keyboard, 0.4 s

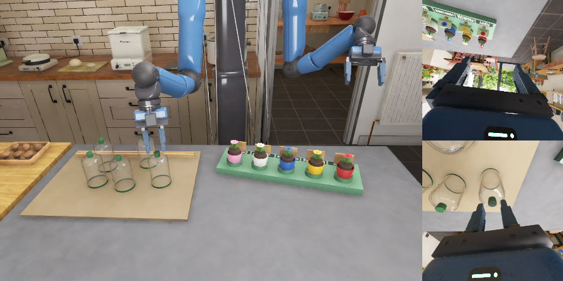R -189 452 754, 5 97 -25, 98 0 18, 36. L 513 326 947, -18 67 -72, 97 0 -24, 94. Base. Camera 1487, -2 50 87, 100 4 0

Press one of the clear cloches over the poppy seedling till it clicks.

R> f16 x27
